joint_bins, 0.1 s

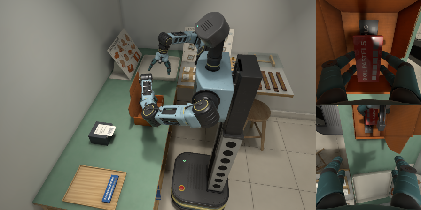R joints 35 82 -20 138 89 -98 50, 362 -294 251, 17 0 -98, 98 0 17, 112, tips 19 -66 131, 19 66 131, -19 66 131, -19 -66 131. L joints 63 -9 -80 70 60 -93 76, 410 -124 72, 0 0 -100, -100 0 0, 51, tips 19 33 131, 19 -34 131, -19 -34 131, -19 34 131. Torso joints 703. Base. Camera 139 855 1027, 15 -71 -68, -98 -18 -3

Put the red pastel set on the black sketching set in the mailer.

128 128 128 128 128 128 128 255 128 128 128 128 128 128 128 128 128 128 128 128 126 128 127 126 127 130 127 82 128 128 128 128 128 128 128 128 128 128 128 128 128 128 128 128
